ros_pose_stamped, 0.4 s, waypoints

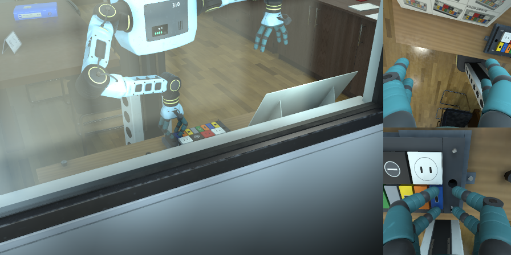R 263 -92 57, 1 2 -100, -17 -99 -2, 18, tips 19 -19 128, 19 15 129, -19 16 129, -19 -19 128. L 321 362 337, 0 0 -100, 0 -100 0, 112, tips 19 66 131, 19 -66 131, -19 -66 131, -19 66 131. Base. Camera 1537 -897 966, -71 49 -51, 59 81 -3
right_pose: {position: {x: 0.2632, y: -0.0917, z: 0.0575}, orientation: {x: -0.996, y: 0.084, z: -0.002, w: 0.010}}
right_gripper: {position: 0.0179}
right_thumb: {thumb_x: 0.0186, thumb_y: -0.0190, thumb_z: 0.1285}
right_index: {index_x: 0.0186, index_y: 0.0151, index_z: 0.1285}
right_middle: {middle_x: -0.0186, middle_y: 0.0155, middle_z: 0.1288}
right_ring: {ring_x: -0.0186, ring_y: -0.0186, ring_z: 0.1285}
left_pose: {position: {x: 0.3209, y: 0.3621, z: 0.3367}, orientation: {x: 1.000, y: 0.000, z: 0.000, w: 0.002}}
left_gripper: {position: 0.1117}
left_thumb: {thumb_x: 0.0186, thumb_y: 0.0661, thumb_z: 0.1310}
left_index: {index_x: 0.0186, index_y: -0.0661, index_z: 0.1311}
left_middle: {middle_x: -0.0186, middle_y: -0.0661, middle_z: 0.1310}
left_ring: {ring_x: -0.0186, ring_y: 0.0661, ring_z: 0.1310}
base: {forward: 0.0000, left: 0.0000, turn_left: 0.000}

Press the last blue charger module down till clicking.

right_pose: {position: {x: 0.2619, y: -0.0971, z: 0.0568}, orientation: {x: -0.996, y: 0.086, z: 0.000, w: -0.001}}
right_gripper: {position: 0.0278}
right_thumb: {thumb_x: 0.0186, thumb_y: -0.0224, thumb_z: 0.1308}
right_index: {index_x: 0.0186, index_y: 0.0217, index_z: 0.1301}
right_middle: {middle_x: -0.0186, middle_y: 0.0219, middle_z: 0.1304}
right_ring: {ring_x: -0.0186, ring_y: -0.0220, ring_z: 0.1308}
left_pose: {position: {x: 0.3220, y: 0.3607, z: 0.3372}, orientation: {x: 1.000, y: 0.000, z: -0.001, w: 0.000}}
base: {forward: 0.0009, left: 0.0001, turn_left: 0.000}
